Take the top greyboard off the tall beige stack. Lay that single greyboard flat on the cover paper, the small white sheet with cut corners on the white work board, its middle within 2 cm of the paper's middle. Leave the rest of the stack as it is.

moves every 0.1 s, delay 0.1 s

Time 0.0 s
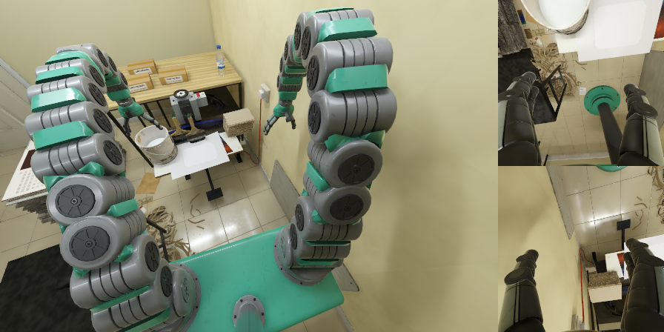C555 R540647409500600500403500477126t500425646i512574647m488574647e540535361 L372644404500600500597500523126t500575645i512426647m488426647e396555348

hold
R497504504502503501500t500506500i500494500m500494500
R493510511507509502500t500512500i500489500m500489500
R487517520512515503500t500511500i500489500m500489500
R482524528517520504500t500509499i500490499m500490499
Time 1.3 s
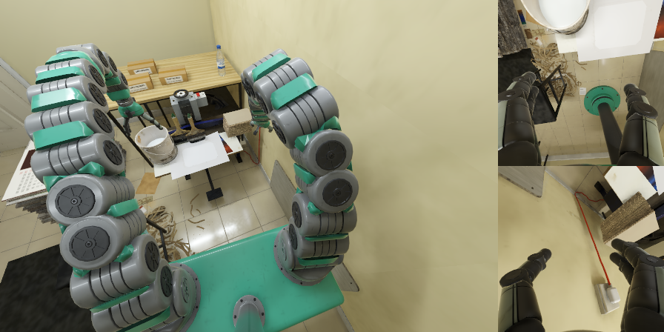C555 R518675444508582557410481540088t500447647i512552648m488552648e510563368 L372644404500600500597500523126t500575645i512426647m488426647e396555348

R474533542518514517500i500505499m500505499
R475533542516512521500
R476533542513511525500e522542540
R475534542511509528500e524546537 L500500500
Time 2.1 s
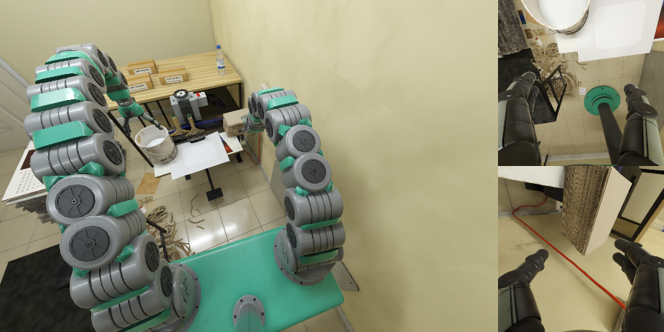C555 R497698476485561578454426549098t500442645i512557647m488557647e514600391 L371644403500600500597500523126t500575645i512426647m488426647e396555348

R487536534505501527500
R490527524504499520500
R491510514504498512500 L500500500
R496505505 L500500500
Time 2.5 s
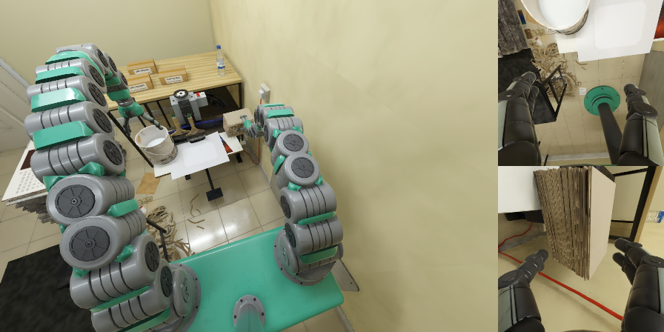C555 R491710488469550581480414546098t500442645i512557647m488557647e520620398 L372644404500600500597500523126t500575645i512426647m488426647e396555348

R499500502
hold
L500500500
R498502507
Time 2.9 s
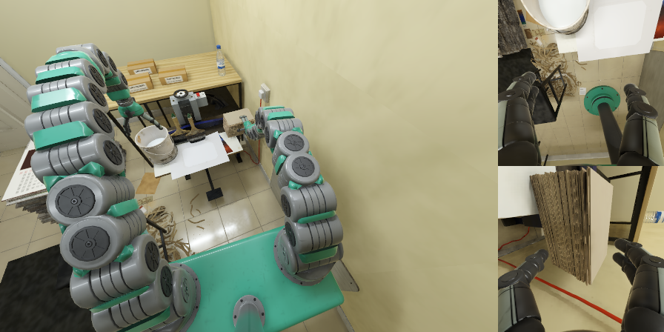C555 R490710489467548581482412545098t500442645i512557647m488557647e521623399 L372644404500600500597500523126t500575645i512426647m488426647e396555349

R494507517500499500500e503516506
R492513522
R492519519
R493519515 L500500500
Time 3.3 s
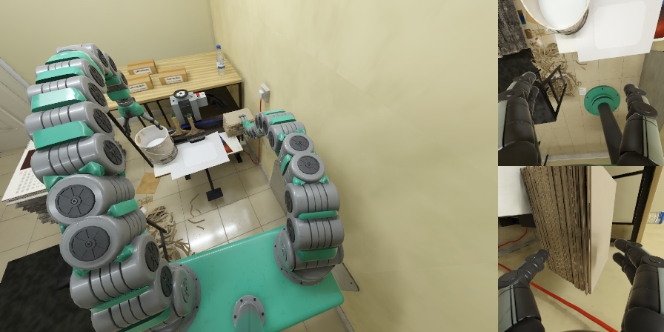C555 R487714496466549581481413545098t500442645i512557647m488557647e522628401 L371644404500600500597500523126t500575645i512426647m488426647e396555348

R497518509
R498517505 L500500500
R499516502
R501512498 L499500499
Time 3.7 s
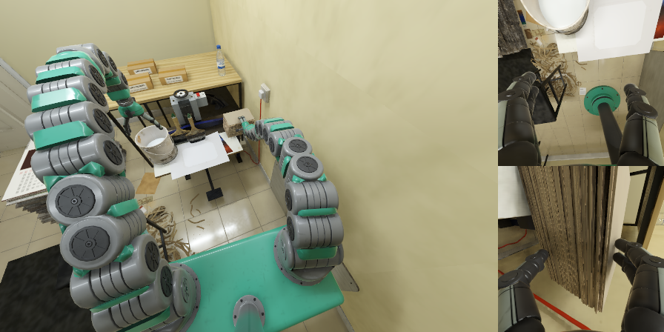C555 R486720499466548581481412545099t500442645i512558646m488558646e522639402 L372644404500600500597500523126t500575645i512426647m488426647e396555349

R503509493
R503506491i500494501m500494501
R504504490i500491502m500491502
R504504489i500489502m500489502
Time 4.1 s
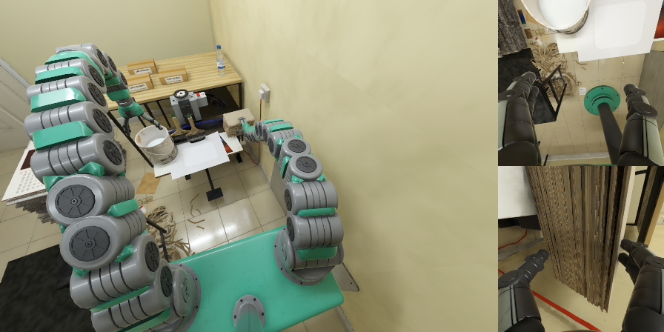C555 R487722497466547581482412544105t500442645i512564645m488564645e522640402 L372644404500600500597500523126t500575645i512426647m488426647e396555348

R504505488i500488502m500488502
R504505488i500488502m500488502
R504504489i500486502m500486502
R503499492500500500500i500485502m500485502
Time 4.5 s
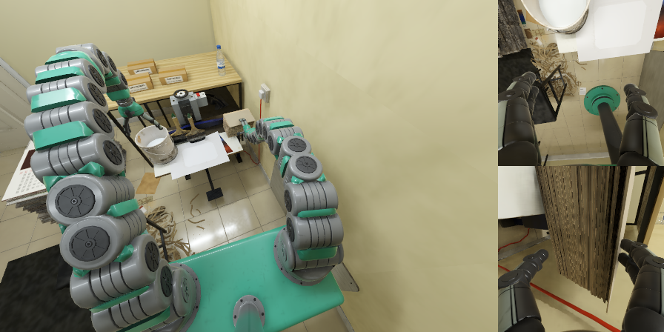C555 R489722493466547581482412544105t500441645i512564645m488564645e522638401 L372644404500600500597500523126t500575645i512426647m488426647e396555348

R502491495501500500500i500484502m500484502
R500485497502500501500i500486502m500486502
R499482500503500502500i500490501m500490501
R499480502505500502500i500502500m500502500
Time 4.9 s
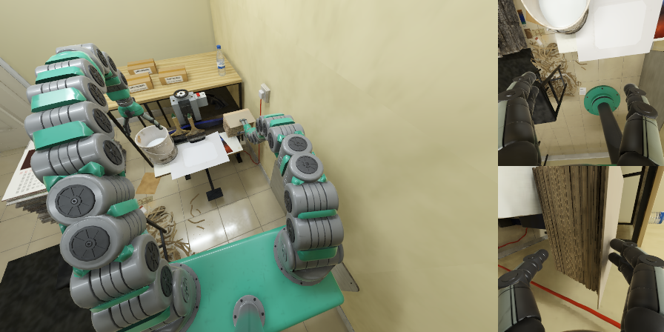C555 R489717492466545582483411542090t500441645i512549648m488549648e522634400 L372644404500600500597500523126t500575645i512426647m488426647e396555348

R499479503505500502500i500508499m500508499
R499485502504500501500i500509499m500509499
R500493501
hold
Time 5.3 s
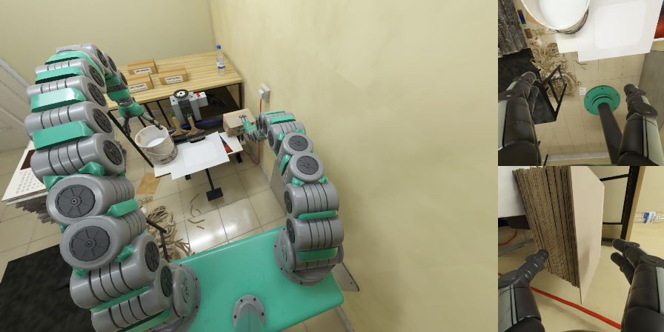C555 R489710493465539585485408536096t500442645i512555647m488555647e522630400 L372644404500600500597500523126t500575645i512426647m488426647e396555348

Ri500502500m500502500
Rt500502500i500498500m500498500
Rt500524500i500479500m500479500
Rt500528502i500478501m500478501
Rt500529499i500477499m500477499
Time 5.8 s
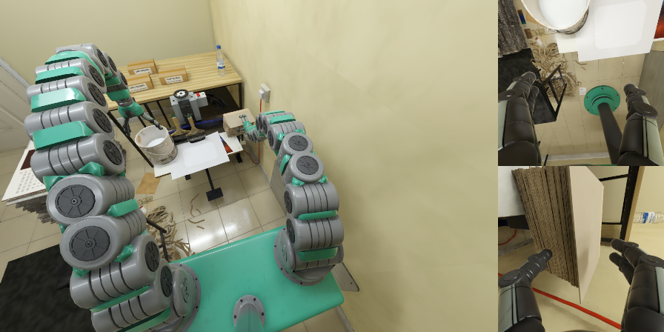C555 R489710493465539585485408536076t500454646i512546647m488546647e522630400 L372644404500600500597500523126t500575645i512426647m488426647e396555348

Rt500525498i500478497m500478497
Rt500524496i500479496m500479496
Rt500522496i500482497m500482497
Rt500520495i500484497m500484497
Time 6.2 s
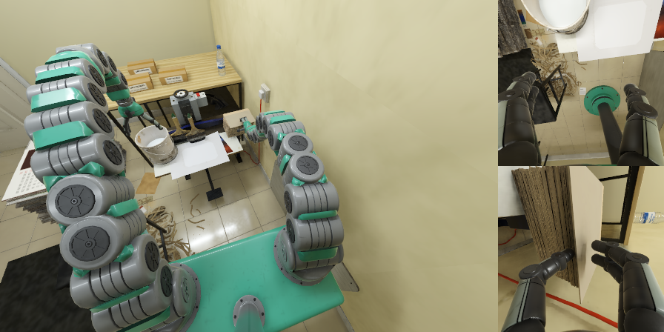C555 R489710493465539585485408536018t500485644i512520644m488520644e522630400 L372644404500600500597500523126t500575645i512426647m488426647e396555348

Ri500485496m500485496
Rt500509497i500485496m500485496
Rt500513494i500484495m500484495
Rt500517491i500483493m500483493
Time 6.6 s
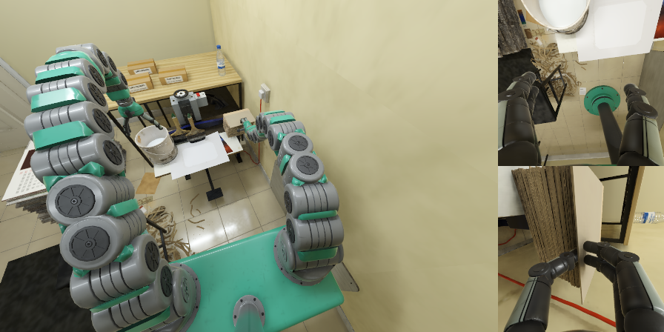C555 R489710493465539585485408536000t500494643i512510644m488510644e522630400 L372644404500600500597500523126t500575645i512426647m488426647e396555348

hold
Rt500519490
R500496501500500501500
R500488502501500501500
R500479502503500501500
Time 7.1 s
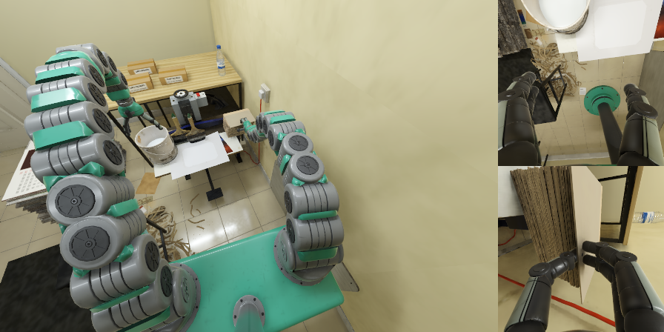C555 R489709493465538585486408536000t500494644i512509644m488509644e522630400 L372644404500600500597500523126t500575645i512426647m488426647e396555348

R499472501504500501500
R500466498503500501500
R503460493502500501500
R501465484502500501500
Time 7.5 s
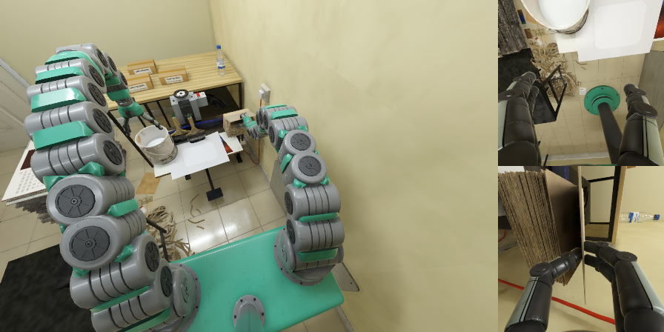C555 R489696493464534587487406531000t500496643i512510644m488510644e522622399 L372644404500600500597500523126t500575645i512426647m488426647e396555348

R495478475
R486488471
R481495472
R479499474
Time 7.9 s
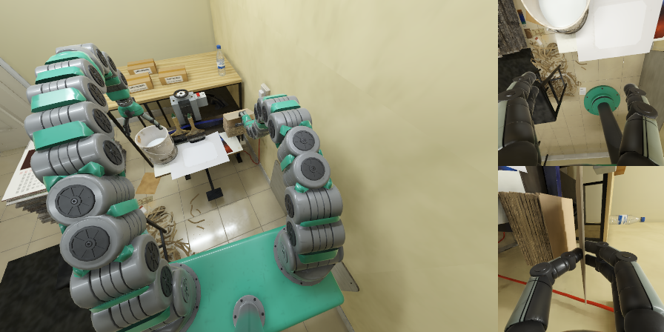C555 R486688482464532588488405530000t500496643i512510644m488510644e520610394 L372644404500600500597500523126t500575645i512426647m488426647e396555348

R477497476
R472498472
R466502465
R459503462
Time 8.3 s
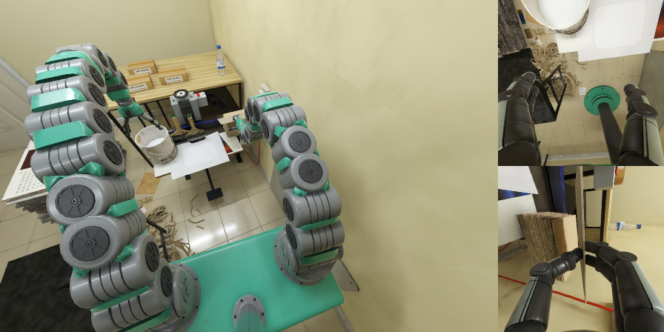C555 R477687471464533587487405530000t500496643i512510644m488510644e510606388 L372644404500600500597500523126t500575645i512426647m488426647e396555348

R456504462500499500500
R455507463
R454507466
R453508471
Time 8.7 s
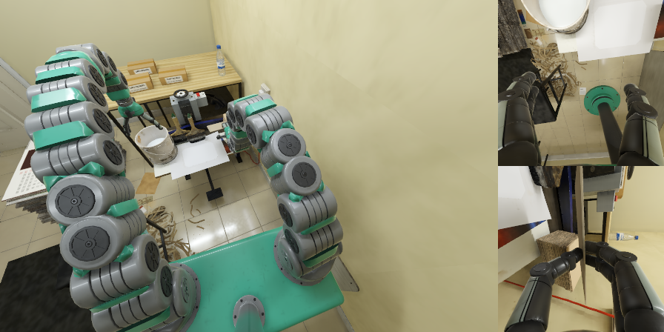C555 R459689455463533587487406530000t500496643i512510644m488510644e494605378 L372644404500600500597500523126t500575645i512426647m488426647e396555348

R454511474
R454517476
R453522478
R453529479
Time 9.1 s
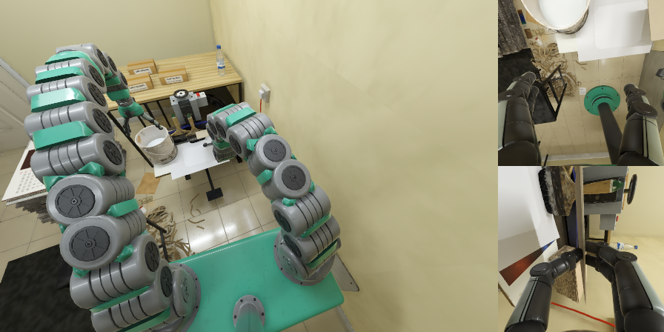C555 R440695445463533587487406530000t500496643i512510644m488510644e476610368 L372644404500600500597500523126t500575645i512426647m488426647e396555348

R455533480
R461536483
R467535487
R475534490
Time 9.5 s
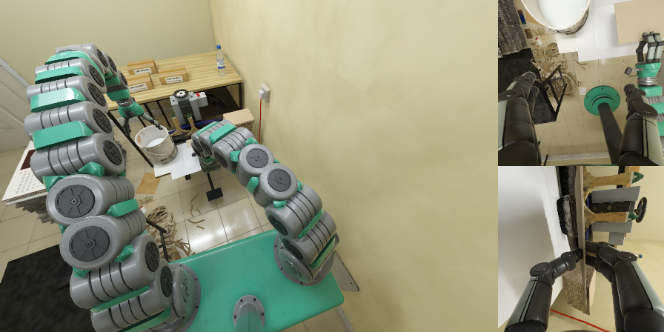C555 R423708437464533587487405530000t500496643i512510644m488510644e460623360 L372644404500600500597500523126t500575645i512426647m488426647e396555348

R481532494
R487530497
R491527500500499500500
R494521501
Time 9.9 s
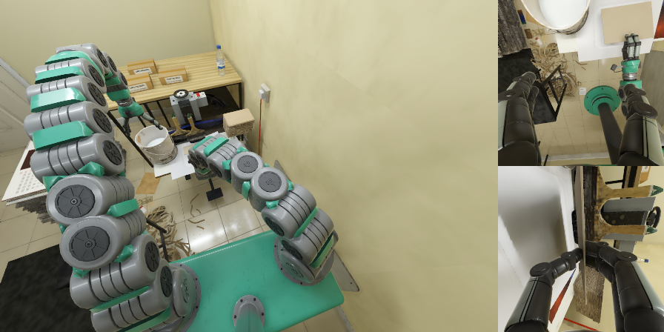C555 R415721435464532587487405530000t500496643i512510644m488510644e454637356 L372644404500600500597500523126t500575645i512426647m488426647e396555348

R499518500
R501515499
R502512498
R502509497
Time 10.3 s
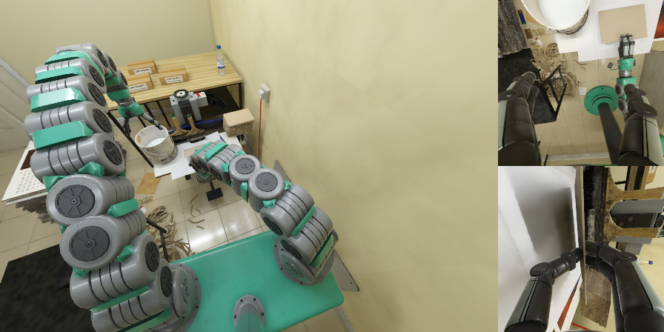C555 R414728435463533587487405530000t500496643i512510644m488510644e453645356 L372644404500600500597500523126t500575645i512426647m488426647e396555348

R502508496
R501506498
hold
hold
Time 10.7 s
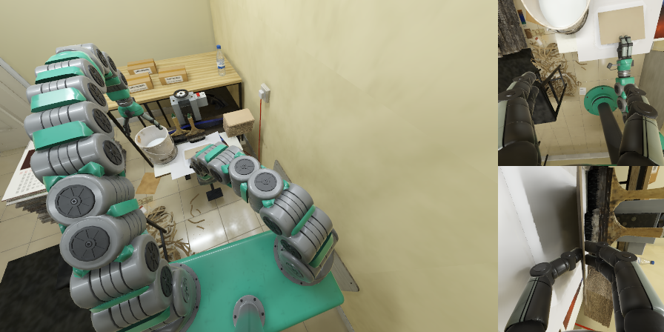C555 R414731434463532587487405530000t500496643i512510644m488510644e453648356 L372644404500600500597500523126t500575645i512426647m488426647e396555348

Rt500516491m500485492
R501501499497500499500t500508496i500493497m500493497
R501502499494500498500t500499500i500500501m500500501
R500502500491500496500i500501500m500501500
R499501501488500495500t500499500i500501500m500501500
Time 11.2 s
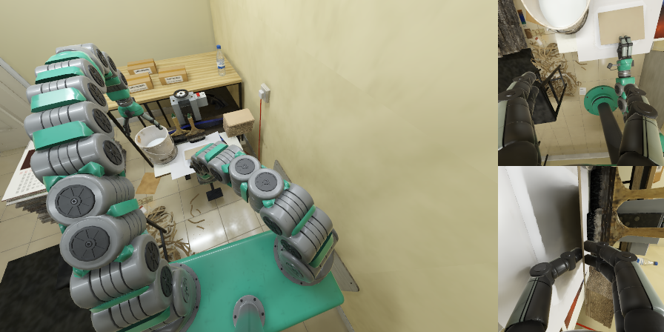C555 R415731433463536586486407533000t500495643i512510645m488511645e454647356 L372644404500600500597500523126t500575645i512426647m488426647e396555348

R499501501486500494500t500499499i500502499m500502499
R500502502486500494500t500497500i500503500m500503500
R500504501488500495500t500487501i500509501m500509501
R500505500489500496500t500484501
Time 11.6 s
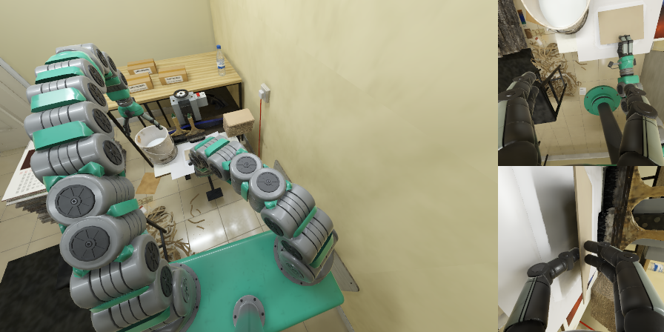C555 R414733434467553578479415549003t500492643i512513645m488513645e454638359 L372644404500600500597500523126t500575645i512426647m488426647e396555348

R500504499492500497500t500487501m500506501
R500501499t500492501i500502501m500502501
R501500497498500499500t500498501
R502499495t500502501
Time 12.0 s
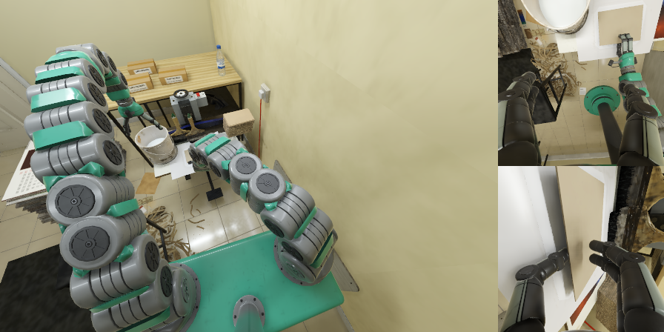C555 R415734433469562572476422557026t500477645i512520646m488520646e454634361 L372644404500600500597500523126t500575645i512426647m488426647e396555348

R502499493t500503500
R504499493
R504500492
R504499489
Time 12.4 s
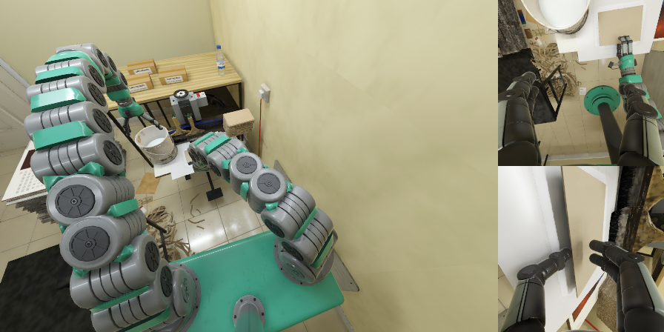C555 R416734431470563572475422558025t500478646i512520646m488520647e454633360 L372644404500600500597500523126t500575645i512426647m488426647e396555348

R505495485501500500500
R507488482502500501500
R510479478503500501500
R511472476504500501500
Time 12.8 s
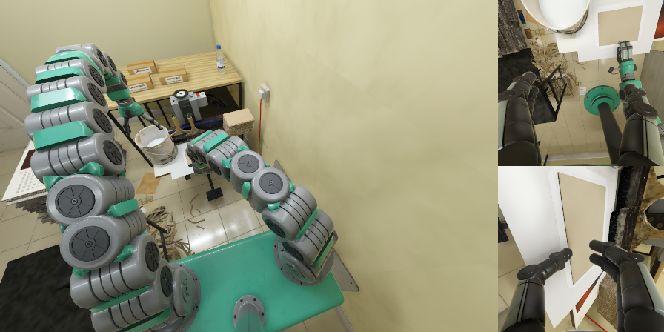C555 R418731425469561572476421557025t500478646i512520646m488520647e454629357 L372644404500600500597500523126t500575645i512426647m488426647e396555348

R509464477505500502500
R508465479504501502500
R506469484504501501500
R504478490
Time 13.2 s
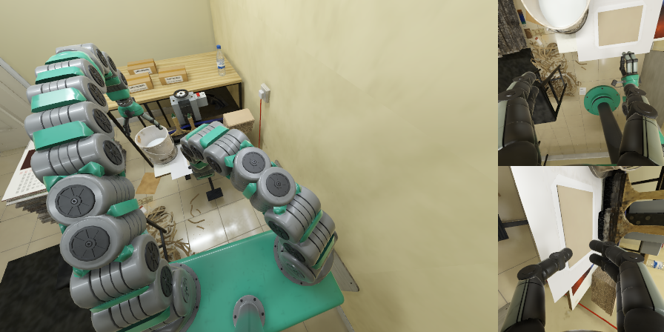C555 R422718416467556576478417552024t500478646i512520646m488520647e454617350 L372644404500600500597500523126t500575645i512426647m488426647e396555348

R503488495
hold
hold
hold
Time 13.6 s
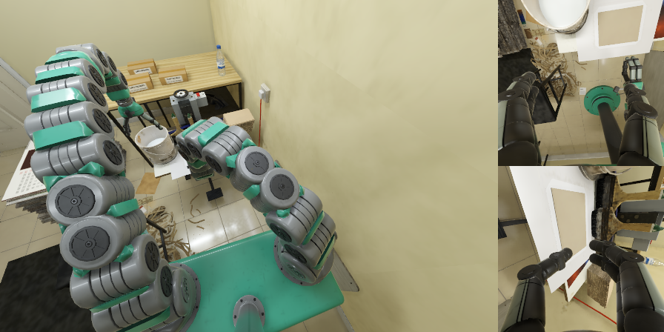C555 R424712413467555577478416551024t500478646i512520646m488520647e454612347 L372644404500600500597500523126t500575645i512426647m488426647e396555348

hold
hold
hold
hold
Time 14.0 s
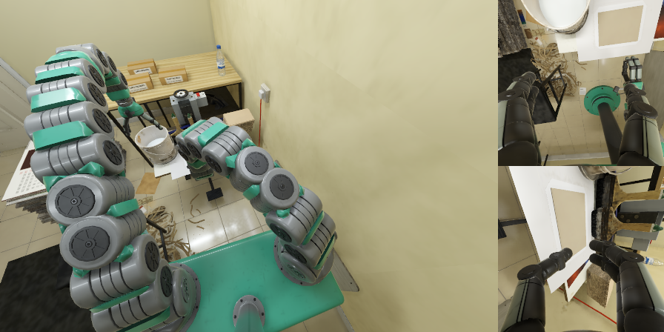C555 R423712413467555577478416550024t500478646i512520646m488520647e454612347 L372644404500600500597500523126t500575645i512426647m488426647e396555348

hold
hold
hold
hold
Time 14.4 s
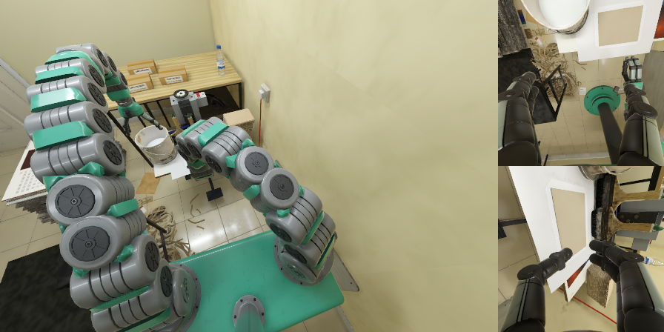C555 R423712413467555577478416550024t500478646i512520646m488520647e454612347 L372644404500600500597500523126t500575645i512426647m488426647e396555348

done
